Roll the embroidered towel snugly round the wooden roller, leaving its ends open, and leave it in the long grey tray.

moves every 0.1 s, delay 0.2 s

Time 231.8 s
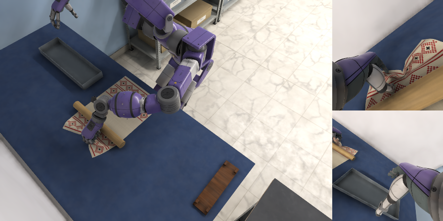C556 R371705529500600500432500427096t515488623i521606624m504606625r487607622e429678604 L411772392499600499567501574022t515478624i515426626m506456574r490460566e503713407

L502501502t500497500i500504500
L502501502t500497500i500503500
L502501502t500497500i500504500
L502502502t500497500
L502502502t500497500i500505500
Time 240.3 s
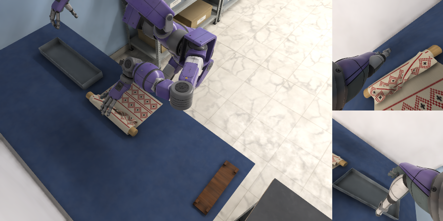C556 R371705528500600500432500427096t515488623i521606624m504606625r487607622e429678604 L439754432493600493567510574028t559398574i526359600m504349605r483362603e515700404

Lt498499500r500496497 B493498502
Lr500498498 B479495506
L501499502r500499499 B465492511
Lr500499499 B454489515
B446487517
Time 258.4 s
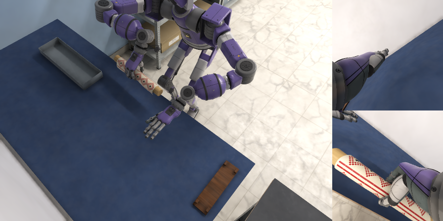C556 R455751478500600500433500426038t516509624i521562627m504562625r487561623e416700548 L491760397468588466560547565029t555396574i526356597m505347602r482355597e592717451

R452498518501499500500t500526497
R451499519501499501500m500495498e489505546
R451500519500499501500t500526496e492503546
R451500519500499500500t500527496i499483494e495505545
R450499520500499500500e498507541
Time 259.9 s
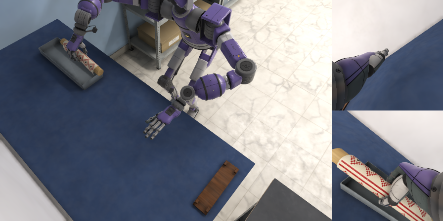C556 R373750510500600500437500422038t517509624i520562627m504562625r487560623e410708601 L491760397468588466559547565029t555396574i526356597m505347602r482355597e592717451

R466499514e499499497
R476499509
R486498505
R495499502
Rr501494498
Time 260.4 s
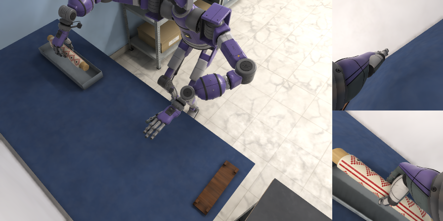C556 R356750517500600500438500421038t517509624i520562627m504562625r487560623e410708599 L491760397468588466560547565029t555396574i526356597m505347602r482355597e592717451

hold
hold
hold
hold
hold
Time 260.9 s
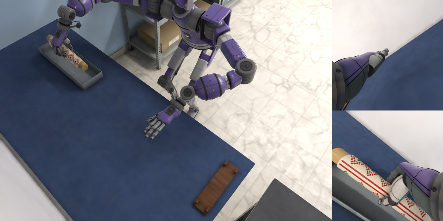C556 R356750517500600500438500422038t517509624i520562627m504562625r487560623e410708599 L491760397468588466560547565029t555396574i526356597m505347602r482355597e592717451

hold
hold
hold
hold
hold
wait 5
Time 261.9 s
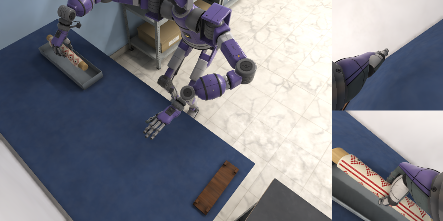C556 R356750517500600500438500422038t517509624i520562627m504562625r487560623e410708599 L491760397468588466560547565029t555396574i526356597m505347602r482355597e592717451

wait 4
R500503501
R500508501
R500515502500501500500
R501520503500502500500
R501526503
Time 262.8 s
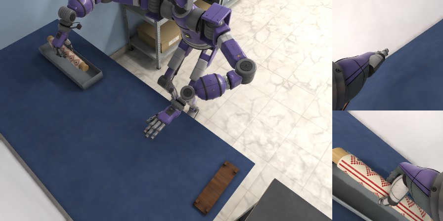C556 R356754517500600500438500422038t517509624i520562627m504562625r487560623e410709600 L491760397468588466560547565029t555396574i526356597m505347602r482355597e592717451

R500526501
R499523500
R499518498t500526496
R499512497t499520498i500492497m500502500r501501499
R498506498t498509500i501509500m500514501r501512500
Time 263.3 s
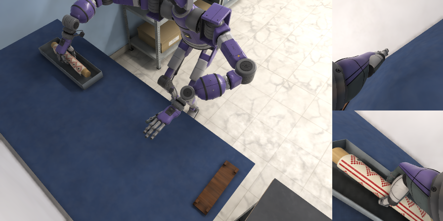C556 R356767517500600500437500423038t517509624i520562627m504562625r487560623e410713600 L491760397468588466560547565029t555396574i526356597m505347602r482355597e592717451

R499502499t498501500i501517499m500517500r501518499
R500500499t498497500i500519498m500516500r500520498
Ri500515498m500511500
Rt500497500i500507499
Rt500499500i500501500r500502500
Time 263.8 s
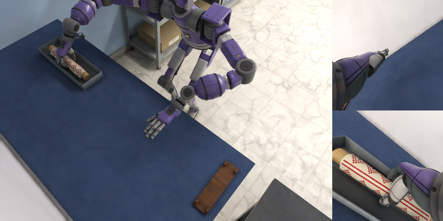C556 R356769517500600500437500423058t515510625i521583625m504582625r487583621e410713599 L491760397468588466559547565029t555396574i526356597m505347602r482355597e592717451

hold
hold
R500500501m500503500
R501499502
R502495503
R503489503
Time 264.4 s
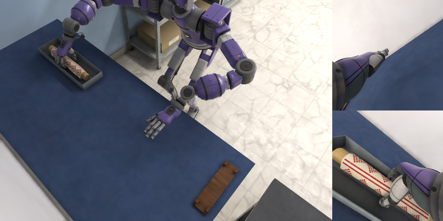C556 R356769517500600500437500423061t515509625i521584625m504585625r487585621e410713600 L491760397468588466559547565029t555396574i526356597m505347602r482355597e592717451

R503481502m500499500
R504474501
R506466497
R509461494e499487498
R510461491
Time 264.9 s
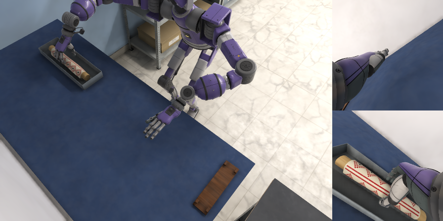C556 R358757518500600500437500423061t515509625i521584625m504585625r487585621e410711602 L491760397468588466559547565029t555396574i526356597m505347602r482355597e592717451

R510465491
R508475494
R506484496
R503492498
hold
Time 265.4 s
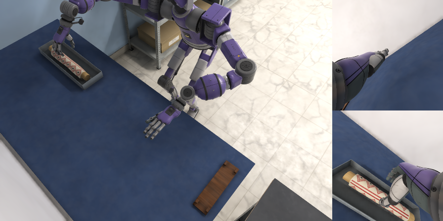C556 R363741514500600500437500423061t515509625i521584625m504585625r487585621e410706600 L491760397468588466559547565029t555396574i526356597m505347602r482355597e592717451

hold
hold
hold
hold
hold
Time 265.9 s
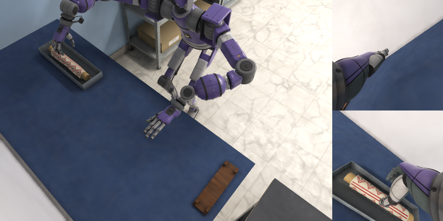C556 R363740514500600500437500423061t515509625i521584625m504585625r487585621e410706599 L491760397468588466559547565029t555396574i526356597m505347602r482355597e592717451

hold
hold
hold
